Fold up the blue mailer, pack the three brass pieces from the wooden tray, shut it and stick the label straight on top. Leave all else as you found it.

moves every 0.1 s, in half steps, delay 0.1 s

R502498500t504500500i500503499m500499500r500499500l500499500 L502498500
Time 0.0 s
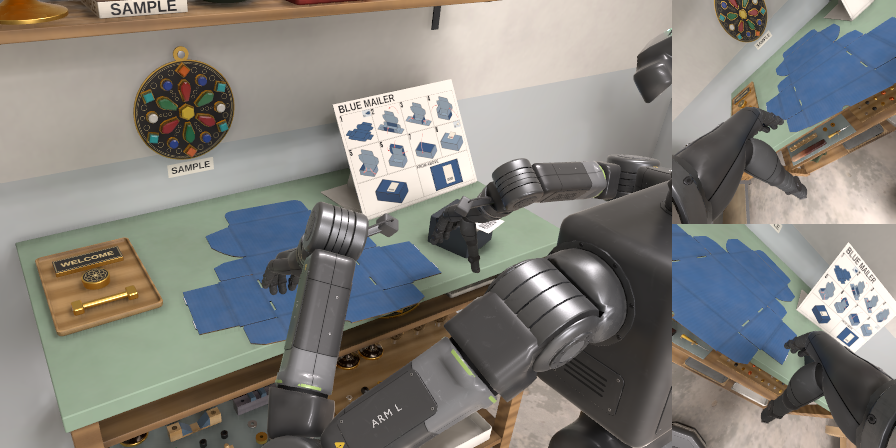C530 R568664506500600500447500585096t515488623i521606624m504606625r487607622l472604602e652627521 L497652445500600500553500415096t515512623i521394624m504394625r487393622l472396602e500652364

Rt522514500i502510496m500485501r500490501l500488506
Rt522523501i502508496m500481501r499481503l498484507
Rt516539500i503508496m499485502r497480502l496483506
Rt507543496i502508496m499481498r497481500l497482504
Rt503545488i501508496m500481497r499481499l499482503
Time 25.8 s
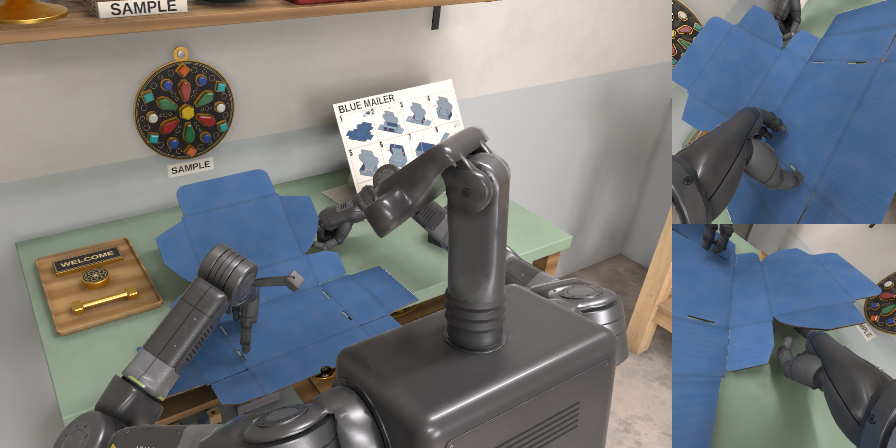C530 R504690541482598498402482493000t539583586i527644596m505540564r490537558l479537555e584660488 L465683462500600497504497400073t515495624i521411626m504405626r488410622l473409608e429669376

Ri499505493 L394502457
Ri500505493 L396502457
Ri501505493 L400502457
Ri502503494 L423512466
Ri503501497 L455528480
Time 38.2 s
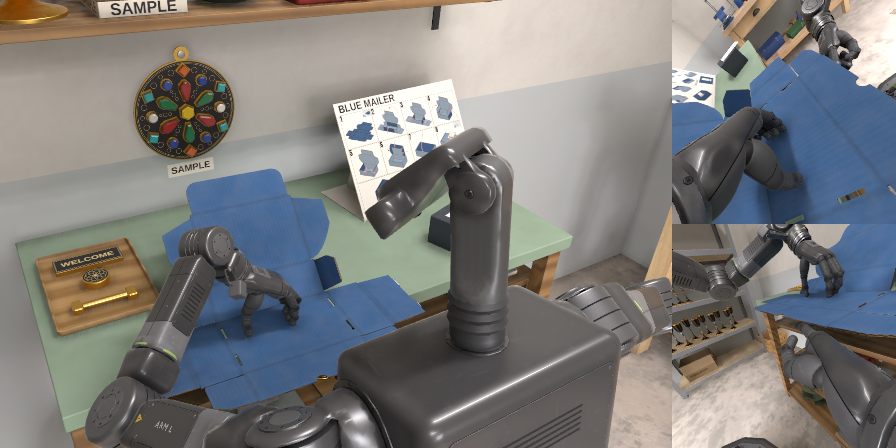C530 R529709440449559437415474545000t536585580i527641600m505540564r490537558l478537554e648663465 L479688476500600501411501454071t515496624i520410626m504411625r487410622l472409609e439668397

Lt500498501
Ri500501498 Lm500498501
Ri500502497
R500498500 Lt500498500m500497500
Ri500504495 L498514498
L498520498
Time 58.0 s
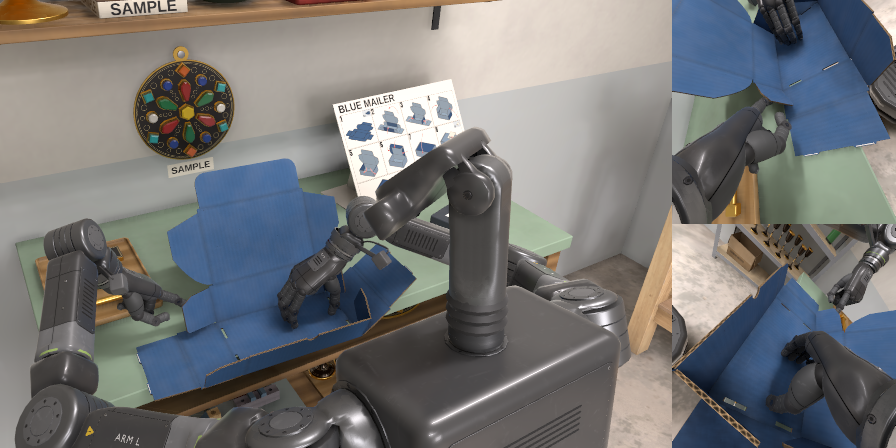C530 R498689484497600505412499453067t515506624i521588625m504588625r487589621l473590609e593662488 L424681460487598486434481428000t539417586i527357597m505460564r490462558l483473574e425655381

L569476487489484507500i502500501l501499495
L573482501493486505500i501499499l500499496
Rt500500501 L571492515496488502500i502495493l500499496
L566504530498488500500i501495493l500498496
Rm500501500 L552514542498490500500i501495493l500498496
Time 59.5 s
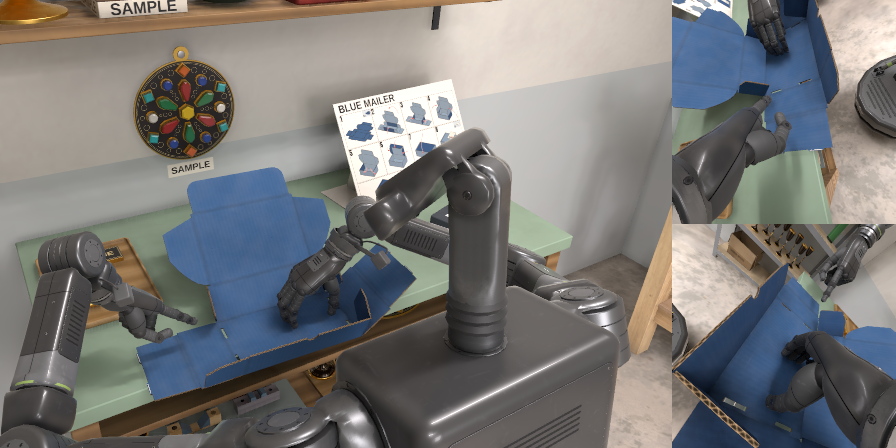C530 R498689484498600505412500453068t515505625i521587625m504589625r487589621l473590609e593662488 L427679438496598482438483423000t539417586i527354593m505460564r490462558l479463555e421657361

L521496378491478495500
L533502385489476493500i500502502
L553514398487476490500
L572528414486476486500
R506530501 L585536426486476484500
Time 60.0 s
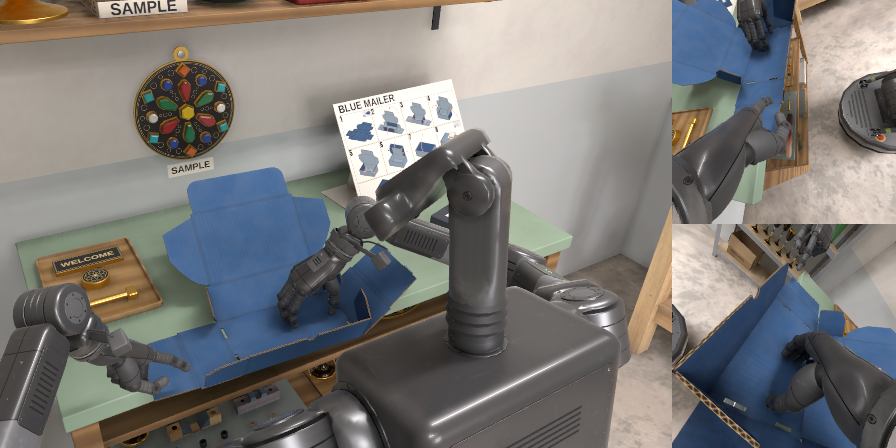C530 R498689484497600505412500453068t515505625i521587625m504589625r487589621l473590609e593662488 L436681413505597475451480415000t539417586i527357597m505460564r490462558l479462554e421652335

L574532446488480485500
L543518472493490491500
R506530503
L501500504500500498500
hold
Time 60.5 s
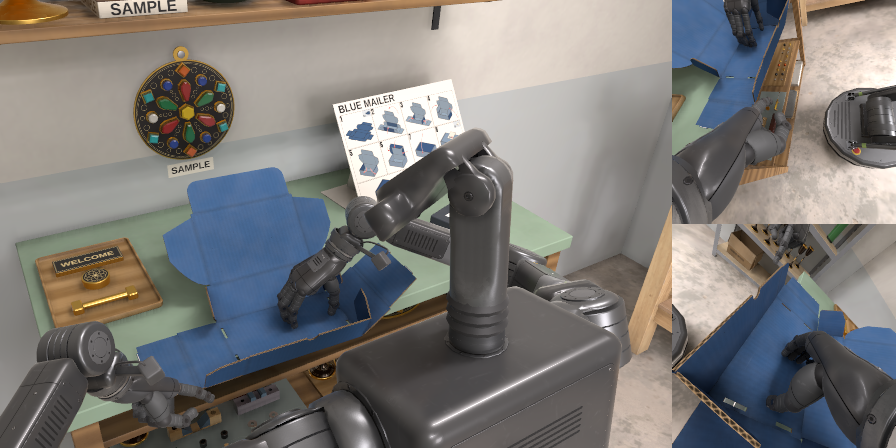C530 R498689484497600506412500453068t515506625i521587625m504589625r487589621l473590609e593662488 L448686403516594470459478411000t539417586i527357597m505460564r490462558l479462554e424644321

hold
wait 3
L499502504
L499502506
hold
hold
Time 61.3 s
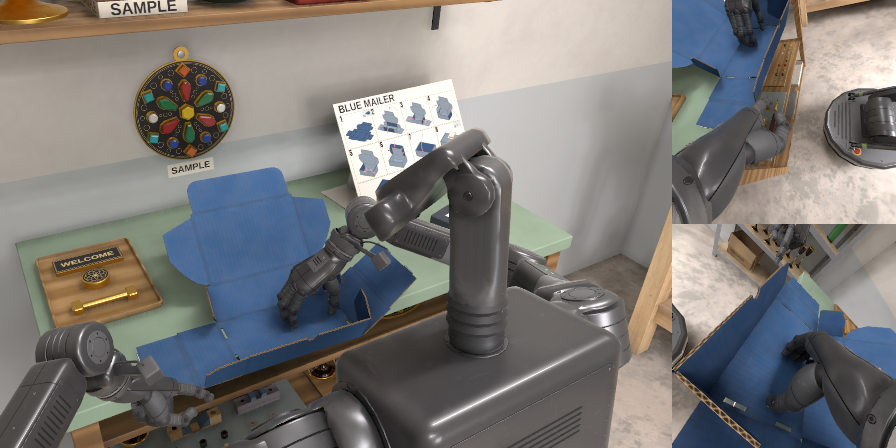C530 R498689484497600506412500453068t515506625i521588625m504589625r487589621l473590609e593662488 L448686404516594470459479411000t539417586i527357597m505460564r490462558l479462554e424644322

hold
L524506531
L542512559e491564568
L525508569501508504500
L485494558501514510500
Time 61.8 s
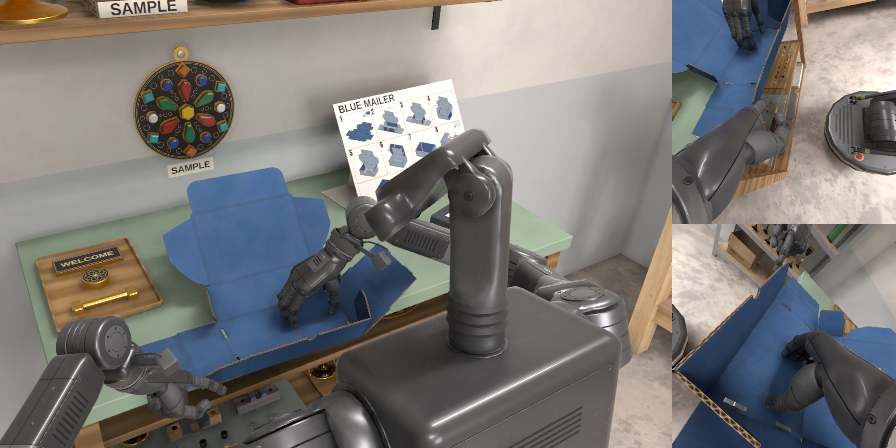C530 R498689484497600506412500453067t515506625i521588625m504589625r487589621l473590609e593661488 L452688412515594470458478412000t539417586i527357597m505460564r490462558l479462554e423654332

L463486553502520514500
L459482554502522516500
L464480561502526516500i499499499
L472480566504530516500
L483484571510536515500i497498497
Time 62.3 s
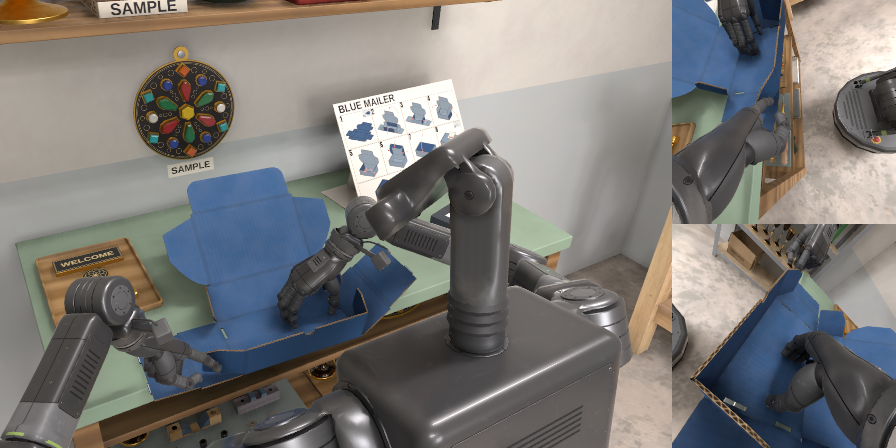C530 R498689484497600506412500453068t515506625i521588625m504589625r487589621l473590609e593661488 L443684424499595470445474421000t539417586i528357598m505460564r490462558l479462554e422658348

L493488571514542516500i496497497
L505492570514542514500i496497496
L517494568512540513500i498497496
L532496560507536507500i501497495
L547500550504532501500i504495493
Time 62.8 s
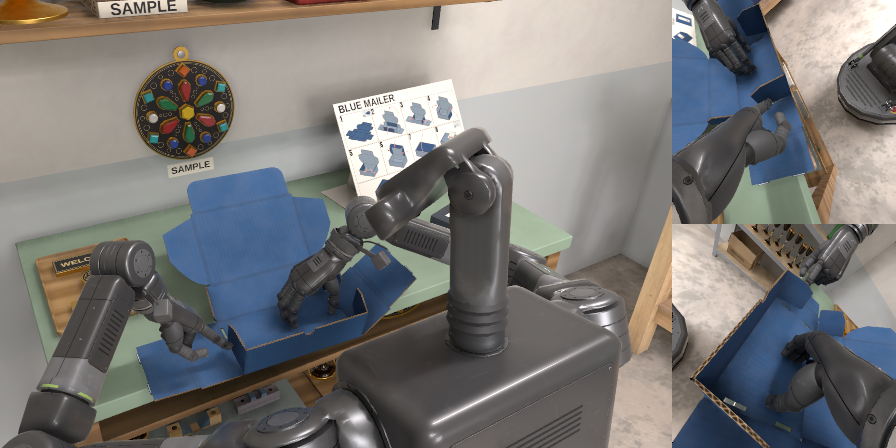C530 R498689484497600505412500453068t515506625i521588625m504589625r487589621l473590609e593661488 L444682443479596484422473443000t539417586i524357597m505460564r490462558l479462554e424660371

L560506529502526500500i506495493
L557508507500518500500i507495493
L507502495500500500500i505496493
L452492490500482498500i502496493
L429492469499466496500i498499498
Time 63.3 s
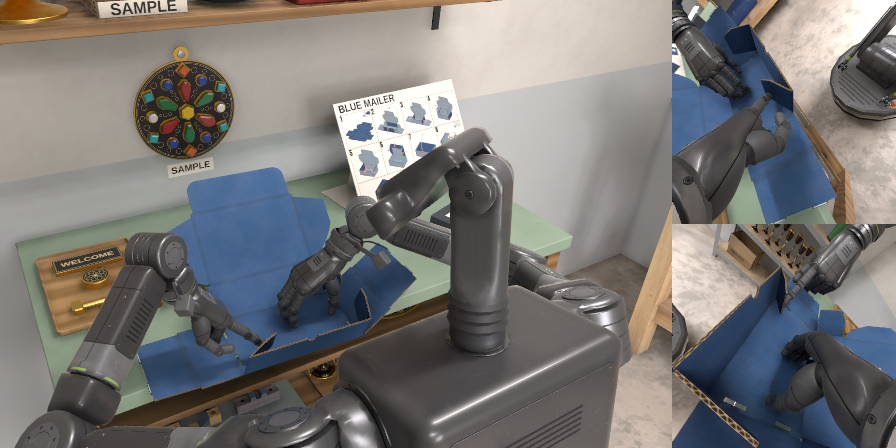C530 R498689484498600506412500453067t515506625i521588625m504589625r487589621l473590609e593661488 L449682446478597487418474449000t539417586i531350588m505460564r490462558l479462554e425661374

L442498443497458492500i494506507
L470506427496454482500i496507510
L490510425494452471500
L505516427493452461500
L511522430495454458500e501490381
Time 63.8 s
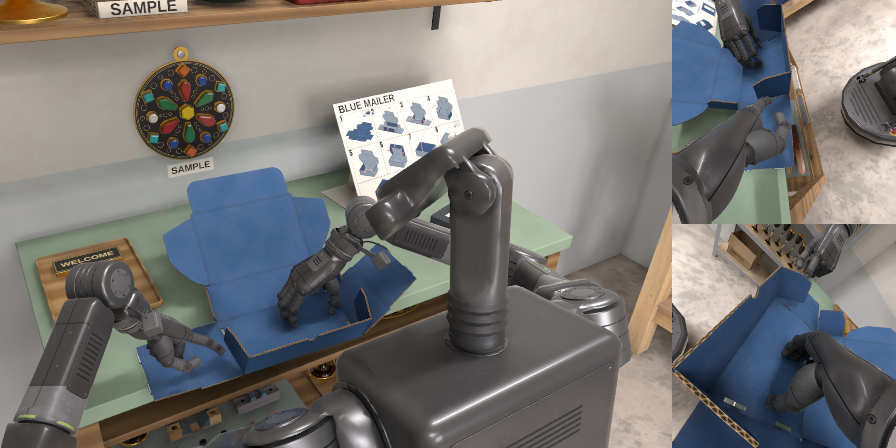C530 R498689484498600505412500453068t515506625i521588625m504589625r487589621l473590609e593661488 L442684430499598479437483424000t539417586i527356596m505460564r490462558l479462554e422661356

L518532433500458454500
L524540436504462451500
L529542440508464451500
L529544446508466453500e519420395
L529554460508468453500
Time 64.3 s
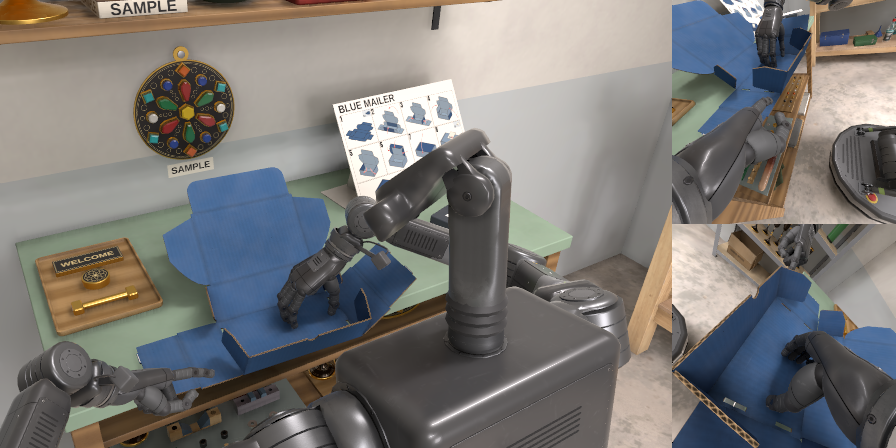C530 R498689484497600506412500453068t515506625i521588625m504589625r487589621l473590609e593662488 L450693413547588490467508406000t539417586i527357597m505460564r490462558l479462554e426650320

L527566478506470455500
L521568503507472461500
L511560525506476469500
L499538542505482479500
L491514552503490490500
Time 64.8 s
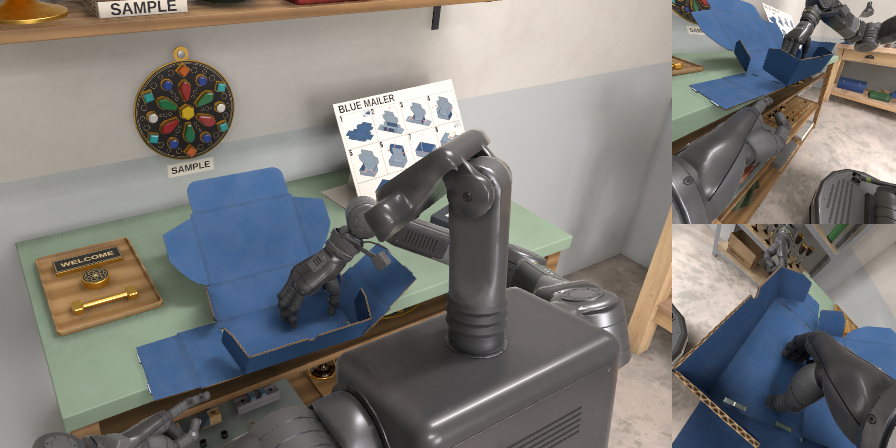C530 R498689484497600506412500453068t515506625i521588625m504589625r487589621l473590609e593662488 L455707414572569508492520402000t539417586i527357597m505460564r490462558l479462554e430656316

L485480542500498498500
L487450526498504502500
L486436520500514514500
L485438526502522528500i500499499
L485446536505528538500i502498498
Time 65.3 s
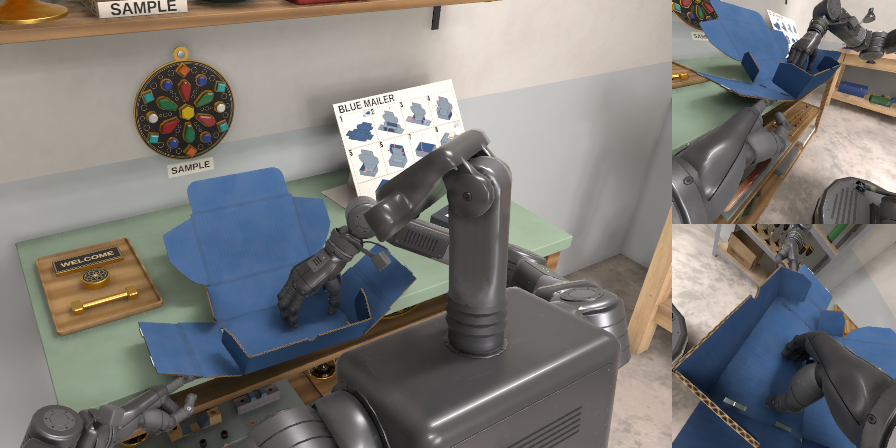C530 R498689484497600506412500453068t515506625i521588625m504589625r487589621l473590609e593662488 L451698421569572505487520403000t539417586i526358598m505460564r490462558l479462554e428658320

L483456541507530539500i503496496
L479464543511534539500i504495494e485514569
L478472545511534539500i505495493
L478474547513534539500i504496493
L482476547515534536500i503495493
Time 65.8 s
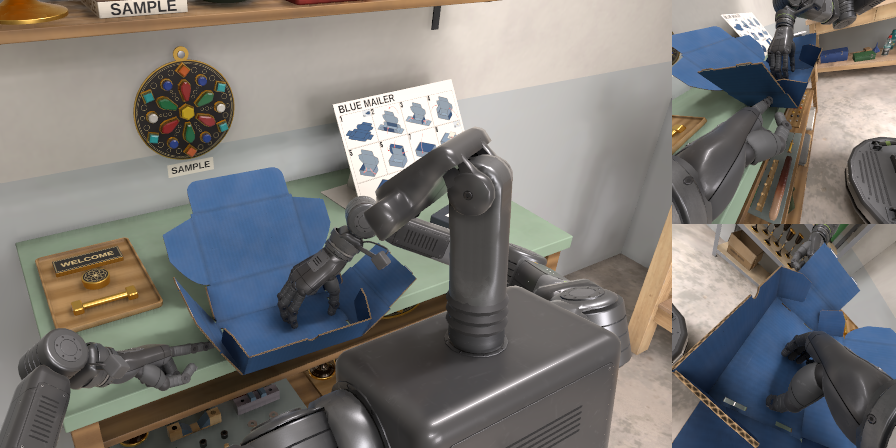C530 R498689484497600506412500453068t515506625i521588625m504589625r487589621l473590609e593661488 L444689431538592496452516414000t539417586i530356596m505460564r490462558l479462554e424661339

L484478550519534534500i499495493
L485482554520536530500i496495493
L487484556522536527500i494495492
L489486552519534526500i494496492
L498494518507510509500
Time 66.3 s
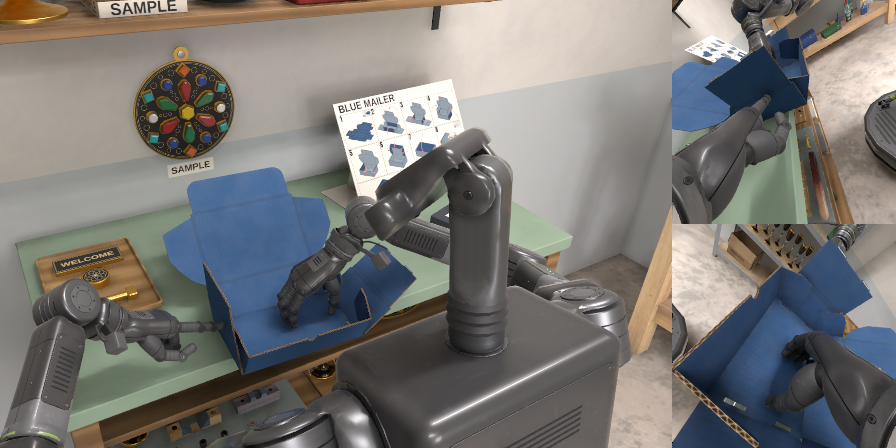C530 R498689484497600505412500453068t515506625i521588625m504589625r487589621l473590609e593661488 L439685444512599505425512435000t539417586i525352591m505460564r490462558l479462554e423663357

L509504477490482487500i500496493
L515514448480462472500i504496493
L519518441478458467500i509496493
L521520445479460462500i512497495
L524524449480462458500i511499497
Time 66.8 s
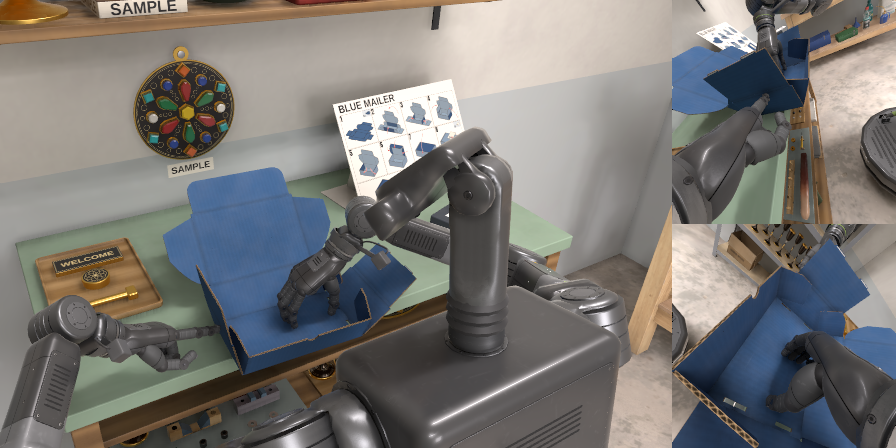C530 R498689484497600505412500453068t515506625i521588625m504589625r487589621l473590609e593661488 L443688434532595497447516417000t539417586i530349586m505460564r490462558l479462554e424662342

L526526452484464458500i506504505e509482416
L528526448485466462500i497510514
L530510436489478477500i489511515
L534490423492492497500i485512514
L535472415494498503500i493504504
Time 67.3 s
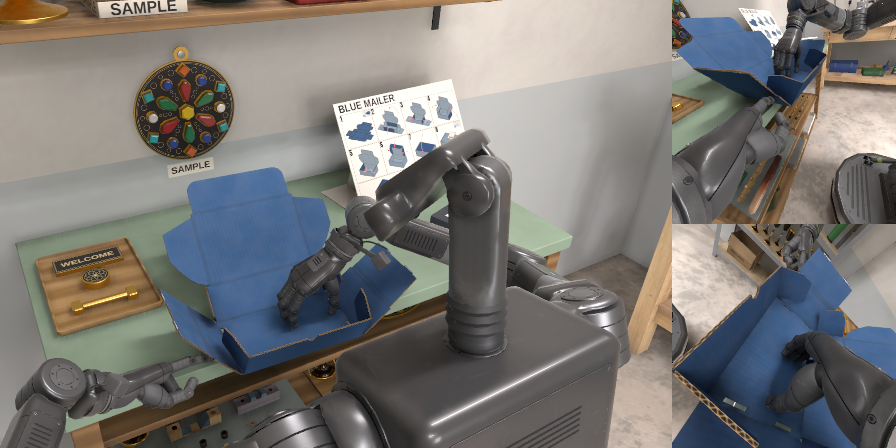C530 R498689484497600505412500453068t515506625i521588625m504589625r487589621l473590609e593662488 L451691418554584498472516405000t539417586i525361601m505460564r490462558l479462554e426651321

L535466415491494495500i501497497
L529472432490488485500i504494494e516336466
L520478451491484479500i503496496e520380481
L509486475496486482500e516442486
L503492492497494492500
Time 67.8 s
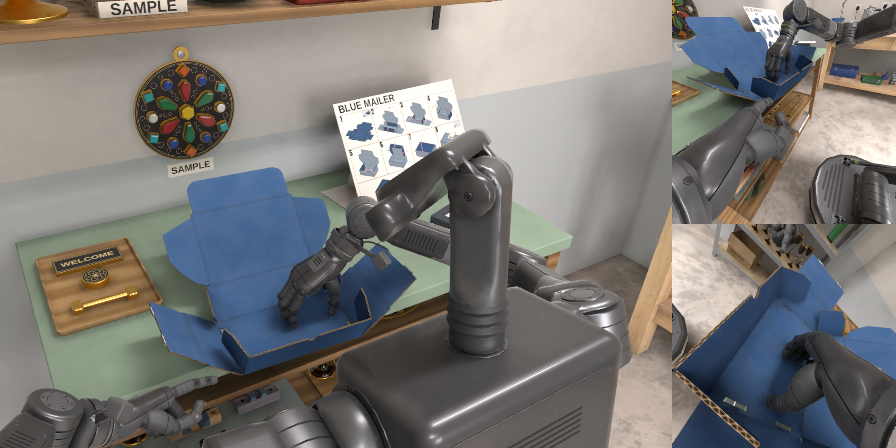C530 R498689484497600506412500453067t515506625i521588625m504589625r487589621l473590609e593662488 L458685403562579498481513403000t539417586i526357597m505460564r490462558l479462554e429621312

hold
L500500502
hold
hold
L485494536497488508500t499528526i497529521m500499528r500502527l502503520
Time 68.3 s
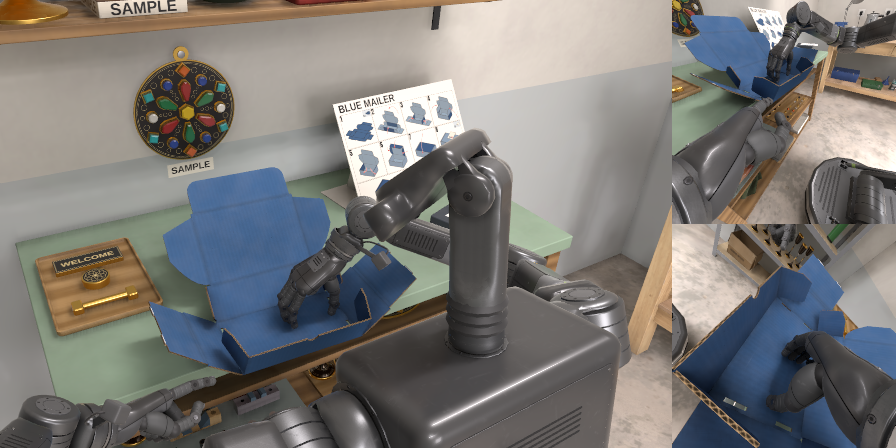C530 R498689484497600506412500453067t515506625i521588625m504589625r487589621l473590609e593662488 L458684402563578498483512402000t539417586i526357597m505460564r490462558l479462554e430618312

L469490569494478517500t479571539i495553528m499462560r497468560l499487547
L467490575494476519500t483569532i496542520m499451554r495450558l494458552
L475492556496482515500t484551512i498524507m499457527r498453530l492444530
L486496532497490508500t489525501m500477505l496458506
L494498515m500490501r501487500l498481497
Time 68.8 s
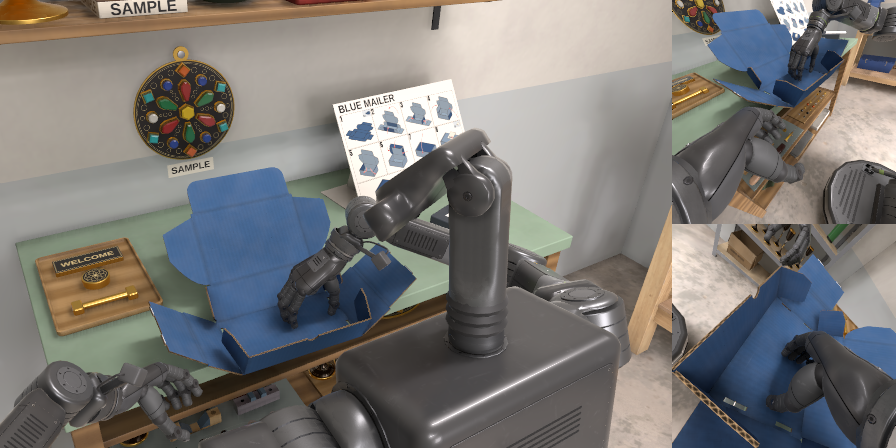C530 R498689484497600506412500453068t515506625i521588625m504589625r487589621l473590609e593662488 L452683415554584504496507400064t522490625i521407625m504416624r487418621l473419610e427626314

hold
L501500504502498500500l500497499
L496502517507494495500r500498500
L490502534513488490500
L481506553520480481500
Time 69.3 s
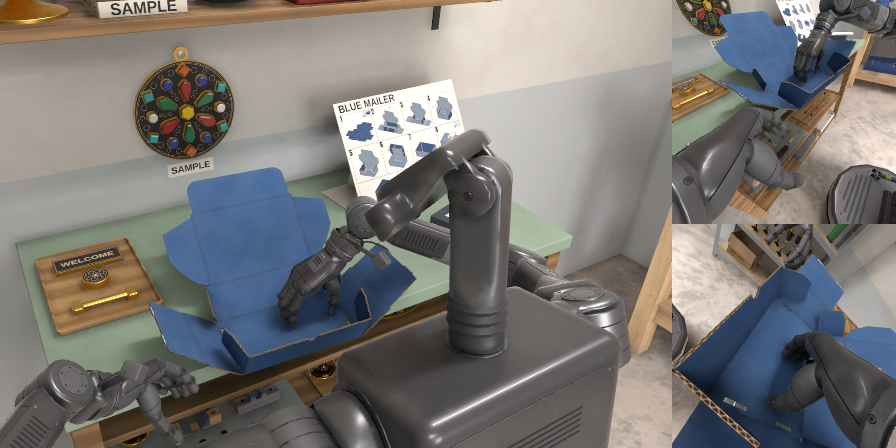C530 R498689484497600506412500453067t515506625i521588625m504589625r487589621l473590609e593662488 L450683418556583510501512401074t515498625i521409625m504409625r488408621l472407608e427632314

L478506565527474476500e506596501
L493500555537474475500e515584492
L509492539543474476500e527578478
L521486523548476478500e546596468
L524484517548476480500
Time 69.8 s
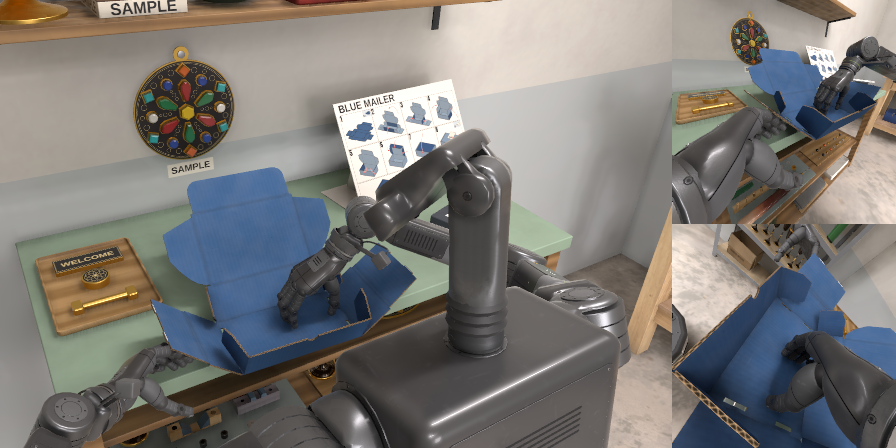C530 R498689484497600506412500453068t515506625i521588625m504589625r487589621l473590609e593662488 L449682430564564542523536410074t515498625i521409625m504408625r488408621l472407608e429649313

L526482515550476479500
L528482516550478479500
L535480520548478482500
L544480525544476484500i500499500
L556480531541474489500
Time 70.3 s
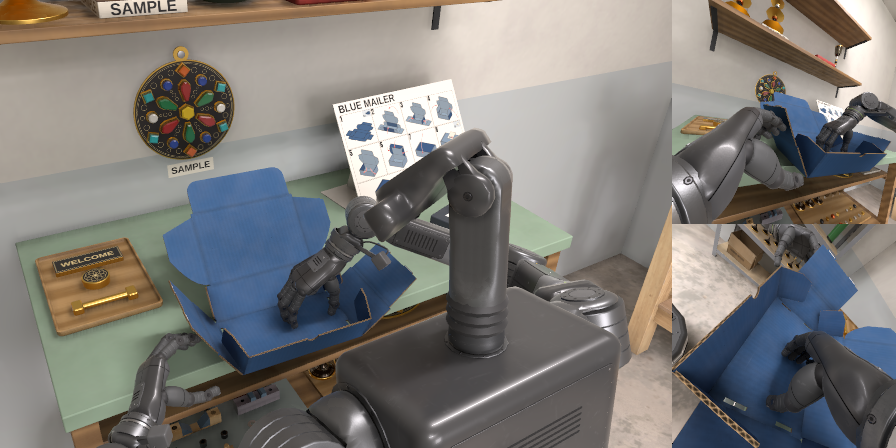C530 R498689484497600506412500453068t515506625i521588625m504589625r487589621l473590609e593662488 L457675436559525577549564442074t515498625i521409625m504408625r488408621l472407608e459691311

L563482538535474493500
L557486539524480495500i500499501
L541492537512486496500
L517498538
L495500539i500499500r500501500l500501501
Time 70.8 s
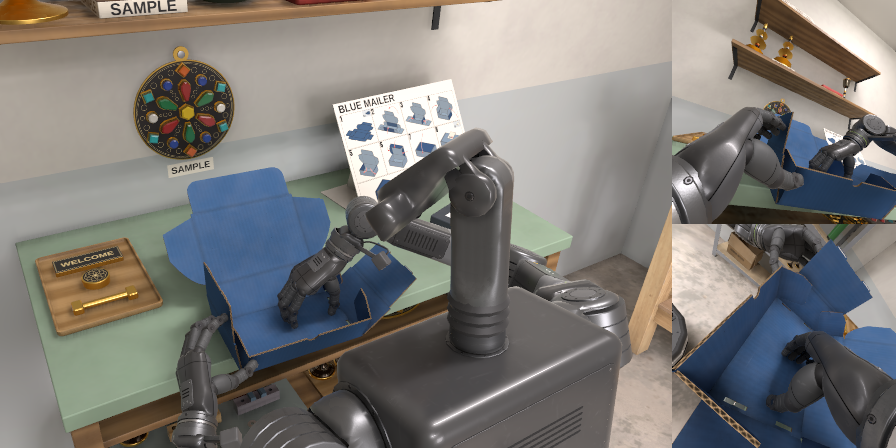C530 R498689484497600506412500453067t515506625i521588625m504589625r487589621l473590609e593662488 L468672444546508588559571463076t515498625i521407626m504408625r488408621l472407608e480705321

L485500538t500493500i500503500m500502500r500505500l501504502e470502530
L484500534498502500500e459496523
L496496531489514509500e407470510
L508492527481528523500i500502500m500502500l500501500e351434505
L514490526474532534500r500501500
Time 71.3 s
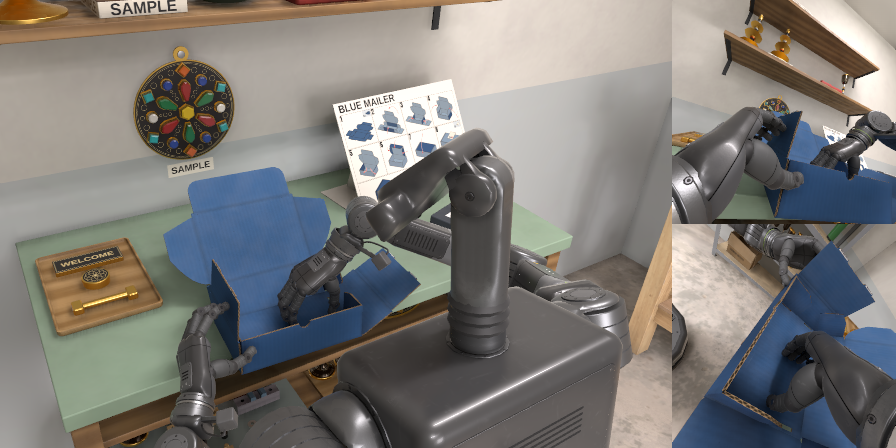C530 R498689484497600506411500454067t514506625i520588625m504589625r487589621l473590609e593662488 L467671451551513585554572456072t516497624i521410626m504410625r488413621l473411609e471705327

L517492524472526536500
L517494520474518536500
L518496516478514535500t498497500i500499500m500499500
L520498514482512533500t498498500i500498500
L518500512485508528500t498499500
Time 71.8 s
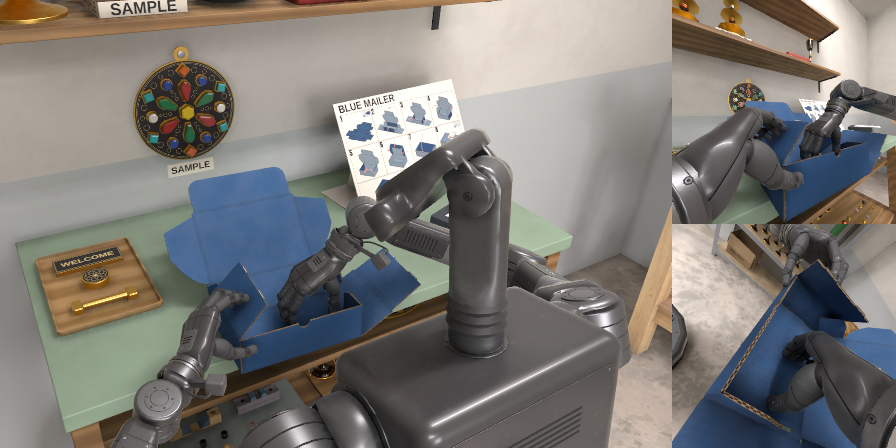C530 R498689484497600506411500454068t515505625i520587625m504589625r487589621l473590609e593662488 L471671454557547567520571433072t517497624i521409626m504410625r488413621l473411609e430671332

L511504509491504521500
Lt499500501i500499500m500500501
L502504504497502504500
L502504504t498500500
Lt498497500m500501500
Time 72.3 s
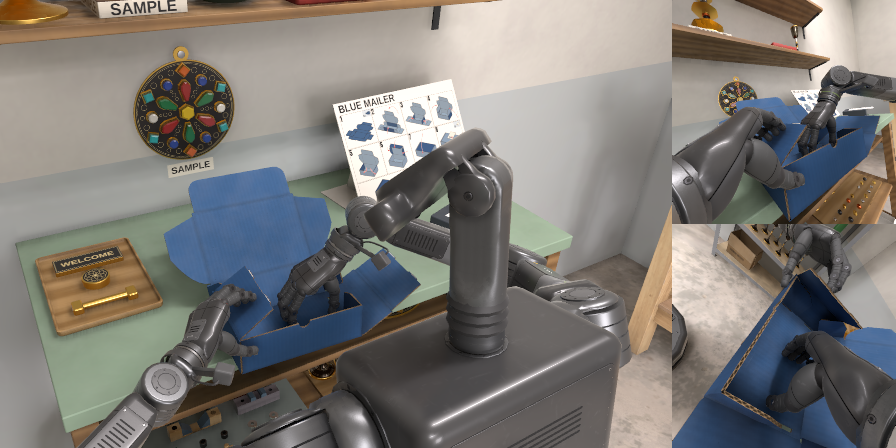C530 R498689484497600506411500454068t515506625i520588625m504589625r487589621l473590609e593662488 L472671455553556564512570430075t517498625i521408626m504409625r488413621l473411609e424659335

Lt498493500i500503500m500502500
hold
R506520501t501508500i501492501m500493500r500490500l500491500
R502492502t501524498i500484500m500489500 Lt498494500m500503500r500501500l500501500
R507460505498500500500t503540492i500475498m500486498 Li500501500
R524428515495500505500t504543486i500472495m501484497r500495500l499497500 Ll500501500
